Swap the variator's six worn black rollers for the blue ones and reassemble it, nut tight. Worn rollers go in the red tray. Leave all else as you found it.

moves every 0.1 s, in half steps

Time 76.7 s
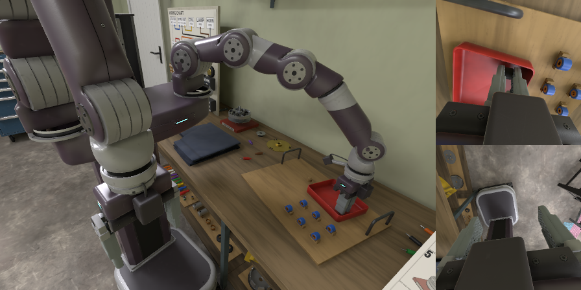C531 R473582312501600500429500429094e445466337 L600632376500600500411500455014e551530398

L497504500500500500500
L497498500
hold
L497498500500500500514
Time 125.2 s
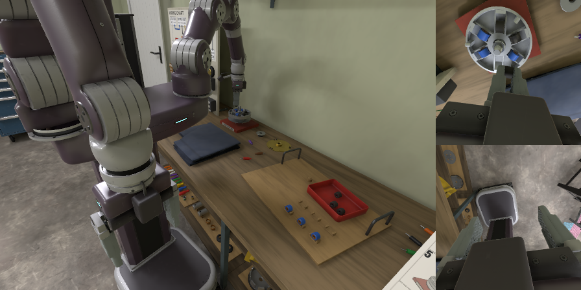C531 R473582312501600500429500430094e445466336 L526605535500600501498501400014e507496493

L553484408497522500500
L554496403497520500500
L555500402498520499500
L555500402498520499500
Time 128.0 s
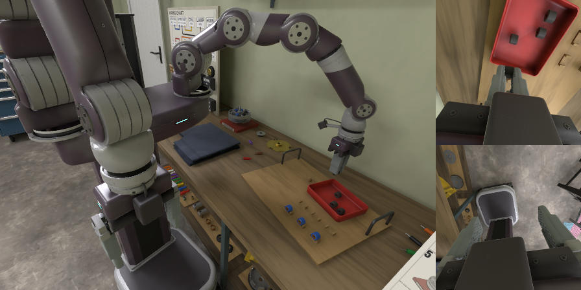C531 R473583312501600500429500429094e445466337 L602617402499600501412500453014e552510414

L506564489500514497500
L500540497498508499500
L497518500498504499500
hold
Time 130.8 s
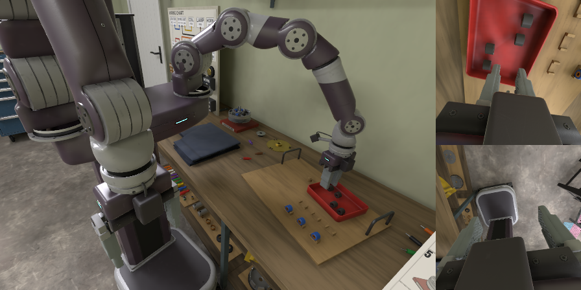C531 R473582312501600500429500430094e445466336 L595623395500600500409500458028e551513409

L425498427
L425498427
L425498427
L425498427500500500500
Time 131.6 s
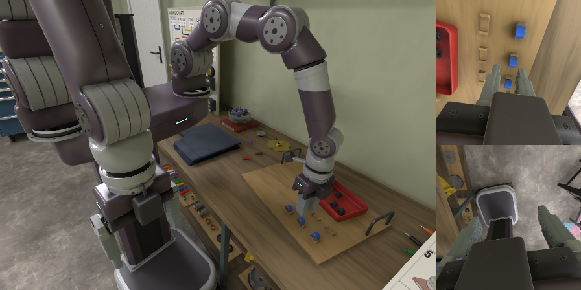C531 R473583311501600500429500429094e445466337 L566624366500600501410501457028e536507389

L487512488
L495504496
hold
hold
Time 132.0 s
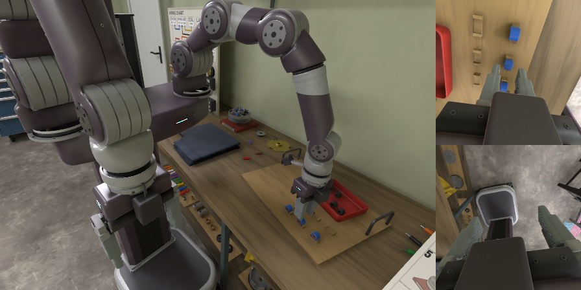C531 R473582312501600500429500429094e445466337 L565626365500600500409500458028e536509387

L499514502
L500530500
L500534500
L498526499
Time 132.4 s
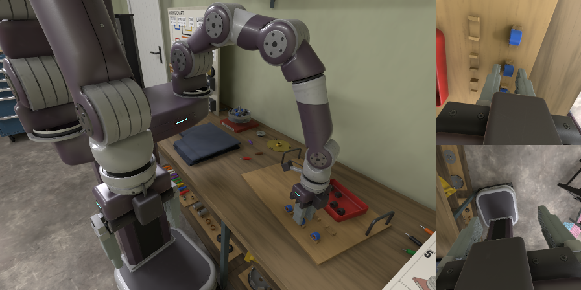C531 R473582311501600500429500429094e445466337 L565631365500600501409500458028e537513387

L497514500
hold
hold
L499498502500500500472
hold
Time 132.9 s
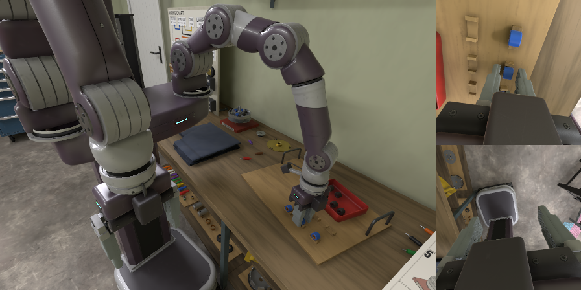C531 R473582312501600500429500429094e445466337 L565633365500600500409500458023e537515386

hold
hold
L499494502
L499474502500498500500
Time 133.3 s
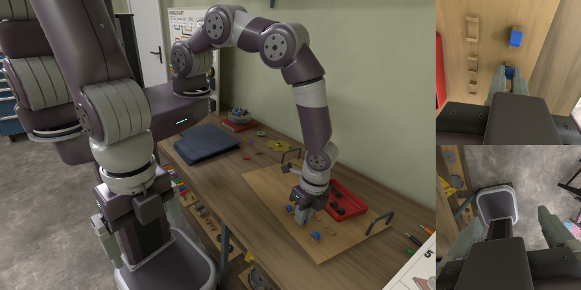C531 R473583312501600500429500429094e445466337 L565632365500600500410500457014e537515387

L497450500500496500500
L499422502500490500500
L497404508500486500500
L491400528500480500500
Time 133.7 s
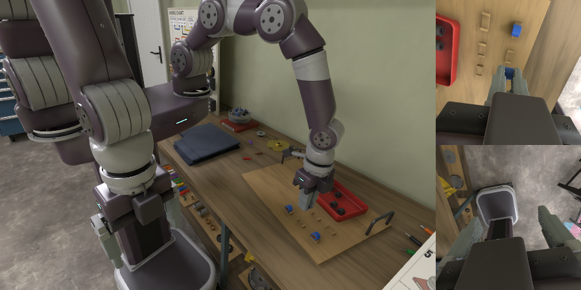C531 R473583311501600500429500429094e445466337 L565615366501600500413500450014e534502389

L484408552502476501500
L478434581500476503500
L473464600500478503500
L471486610502480501500
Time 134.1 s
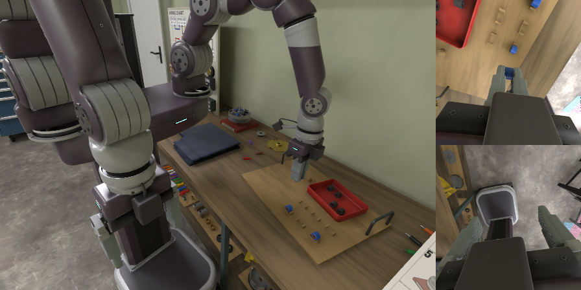C531 R473582312501600500429500429094e445466336 L561604383500600499422499437014e530487400

L469494612503480500500
L469498612502480501500
L468498613502482501500
L468498613502482501500
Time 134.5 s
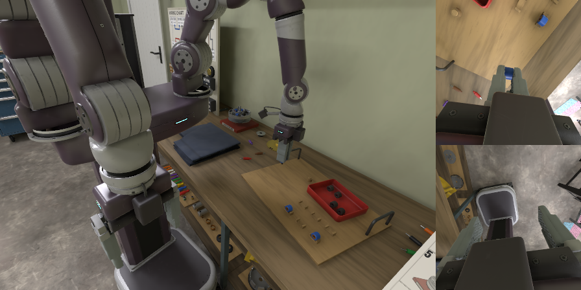C531 R473582312501600500429500429094e445466336 L556604404500600499431499428014e530482413

L468500613503482500500
L468500613504480501500
L467500612503480502500
L469498612502482501500
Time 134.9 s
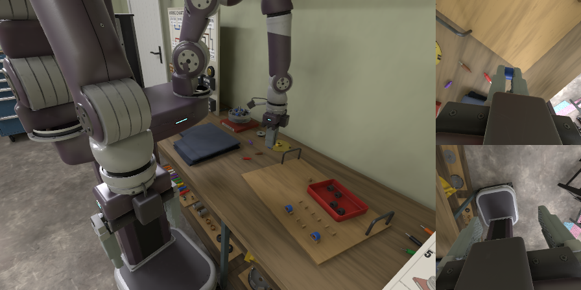C531 R473582312501600500429500429094e445466336 L549604430500600499442499418014e529480428

L469498612503482500500
L468498613503482500500
L465500614502482501500
L468498613502480501500
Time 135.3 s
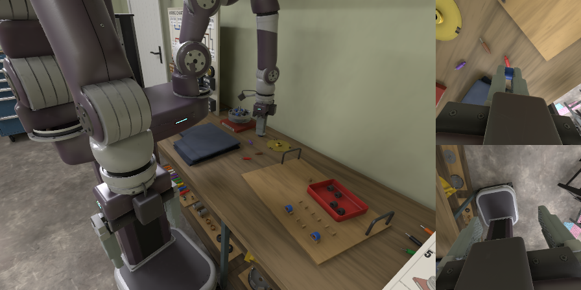C531 R473582312501600500429500429094e445466336 L544603453500600499453499412014e526479445

L468498613503480500500
L468500611504482501500
L469500612503482502500
L468498613502480501500
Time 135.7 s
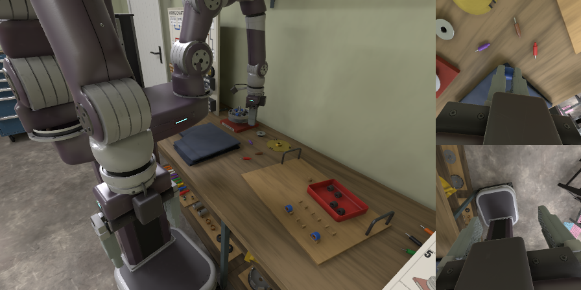C531 R473582312501600500429500429094e445466336 L538603476500600499466499406014e521480461

L468498613502480501500
L468498613503482500500
L469500612504482501500
L469498612503482502500
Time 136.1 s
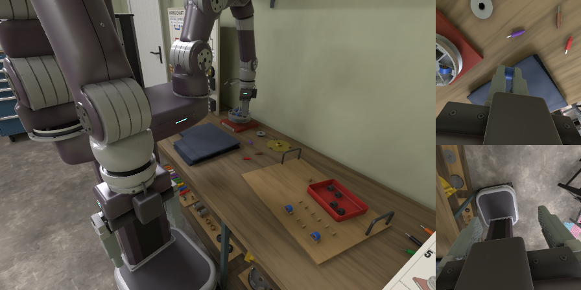C531 R473582312501600500429500429094e445466336 L532603500500600499479499402014e514483474

L469498612502482501500
L469500612502482501500
L469500612503480500500
L468498613503480500500
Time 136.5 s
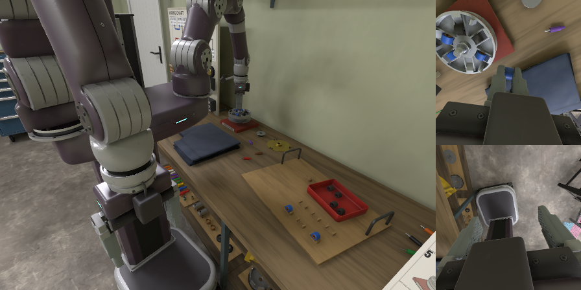C531 R473582312501600500429500429094e445466336 L526603523500600499492499400014e509488486

L469502609502482501500
L473520597502480501500
L479540579503480500500
L488550546503484500500
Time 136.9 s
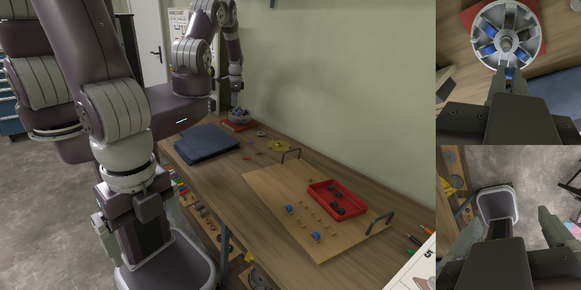C531 R473582312501600500429500429094e445466336 L522609542500600499506499400014e505499496

L494544518
L496526502503496500500
hold
hold
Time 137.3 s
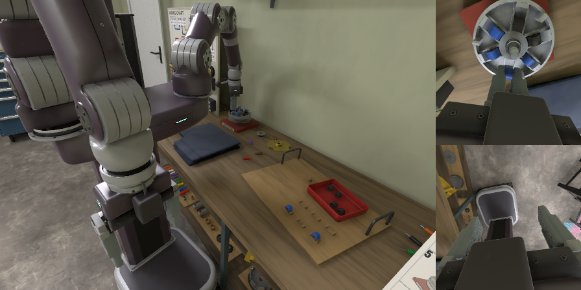C531 R473582312501600500429500429094e445466336 L521614542500600500508500400014e505505498

hold
hold
L501498498
L502498497
L502498497
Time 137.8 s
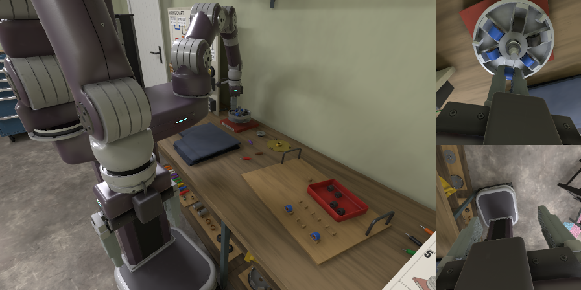C531 R473582312501600500429500429094e445466336 L522614542500600500509500400014e505505498

hold
hold
L500512497
L500524497
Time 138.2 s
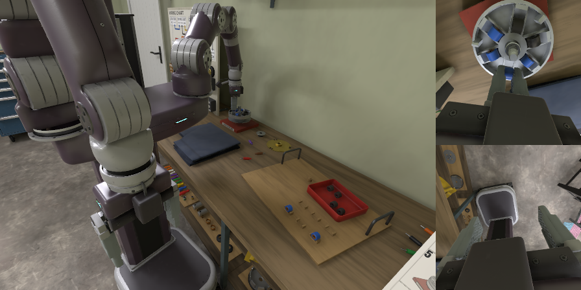C531 R473582312501600500429500429094e445466336 L522615542500600500508500400014e506505499

L500526497
L500520500
L500512497
hold
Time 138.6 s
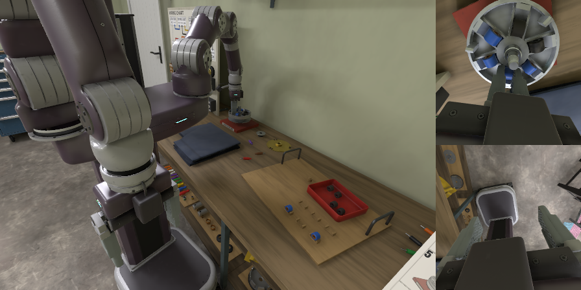C531 R473582312501600500429500429094e445466336 L522619542500600500508500400014e506509500

hold
L498498499
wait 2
L498498499
hold
L496498499
hold
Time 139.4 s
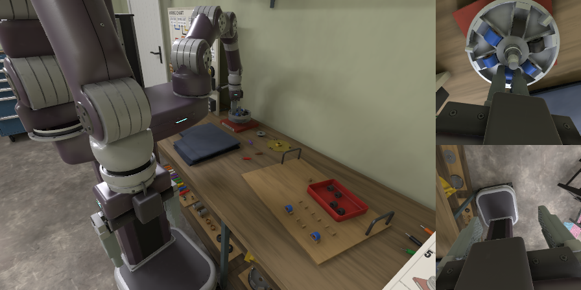C531 R473582312501600500429500429094e445466336 L522620542500600500508500400014e506509500

L498498499
hold
L498498499500500500510
L498498499500500500508
hold
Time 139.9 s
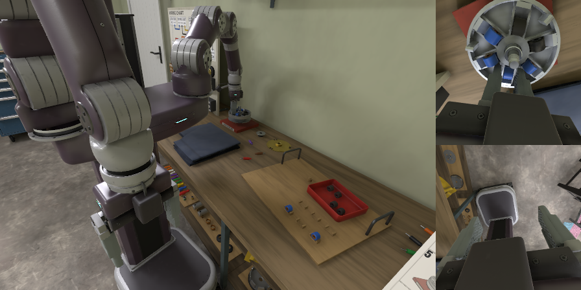C531 R473582312501600500429500429094e445466336 L522620542500600500508500400023e506509500

hold
L500486497
L500464497
L510446500
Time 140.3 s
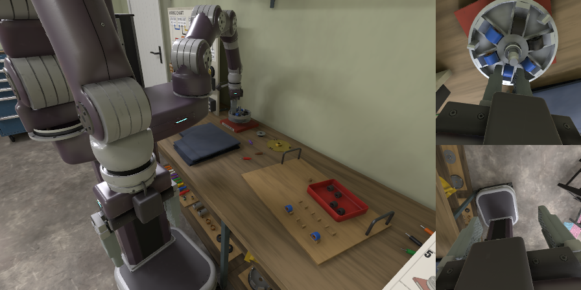C531 R473582312501600500429500429094e445466336 L522617542500600500508500400022e506507499

L527436500
L555448503
L587476507
L584516507
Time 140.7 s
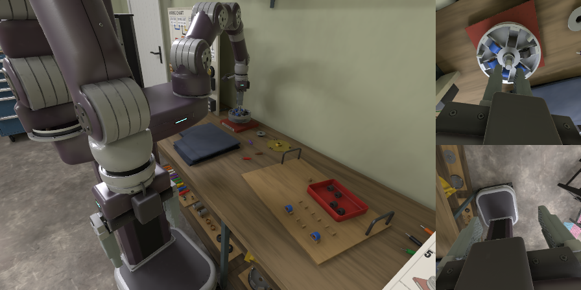C531 R473582312501600500429500429094e445466336 L530607543500600500509500400022e511503496

L552548504
L520560500500500500500
L503550500
L498530499
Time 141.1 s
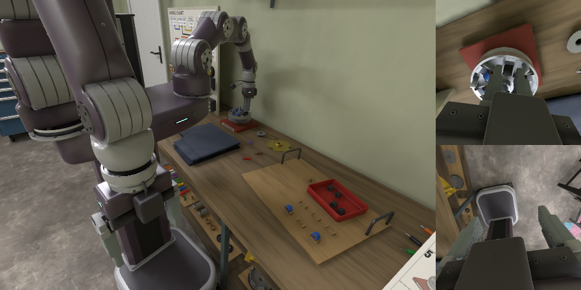C531 R473582312501600500429500429094e445466336 L540618544499600499509500400022e516514498

L498512499
L498502499
hold
hold
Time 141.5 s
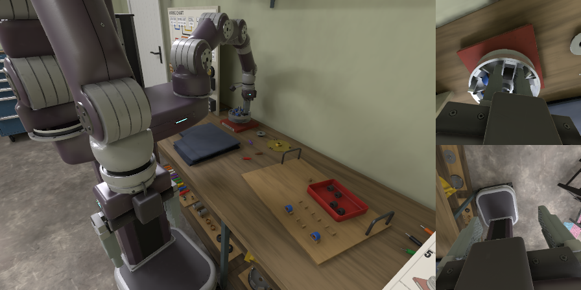C531 R473582312501600500429500429094e445466336 L540619544500600500509500400022e516515498

L498498499500500500478
hold
hold
hold
L498488499
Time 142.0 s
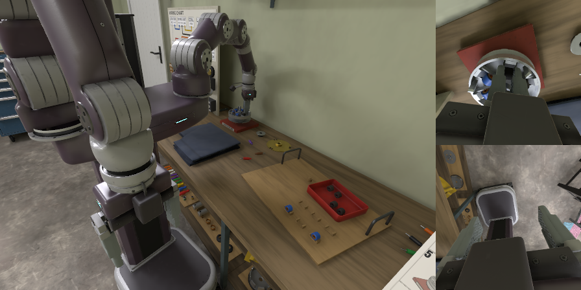C531 R473582312501600500429500429094e445466336 L540619544499600500509500400014e516515498

L498470499
L500450497500504500500
L502436494500508500500
L509436472500514500500
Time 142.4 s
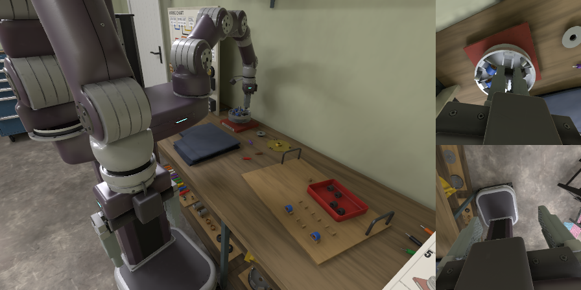C531 R473582312501600500429500429094e445466336 L540609543500600501505501400014e515508496

L521450438500520500500
L530470413500522500500
L535486399497520500500
L536496395497520500500
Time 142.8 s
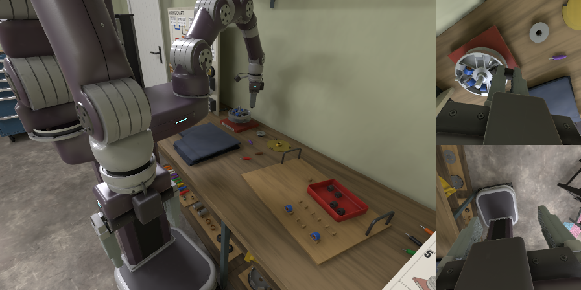C531 R473582312501600500429500429094e445466336 L546604525500600501490501401014e519496487

L536500395497520500500
L536500395498520499500
L536498395498520499500
L536498395500522500500
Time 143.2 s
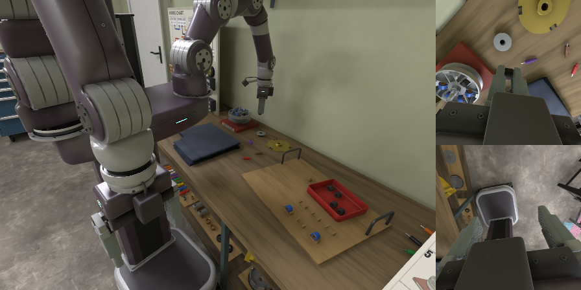C531 R473582312501600500429500429094e445466336 L554604503500600501475501403014e524490476

L536500395499520502500
L536500395497520500500
L536500395497520500500
L537498396498520499500
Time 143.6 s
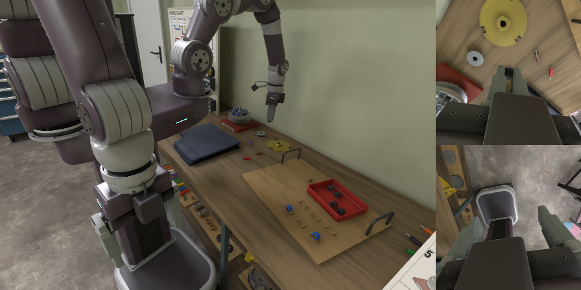C531 R473582312501600500429500429094e445466336 L562604482499600501461501408014e530487464

L536500395498520499500
L536500395498520499500
L536498395497520500500
L535498396497520500500
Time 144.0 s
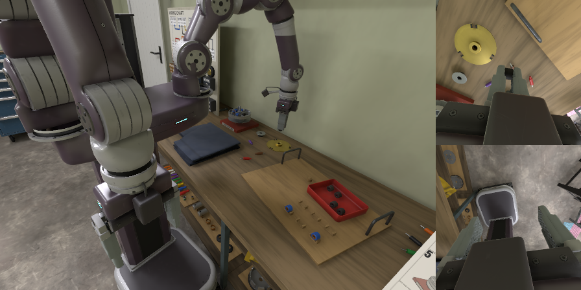C531 R473582312501600500429500429094e445466336 L569604460499600501449501414014e536486450

L535500396498520499500
L537500396498522499500
L537498396497522498500
L537498396497520498500
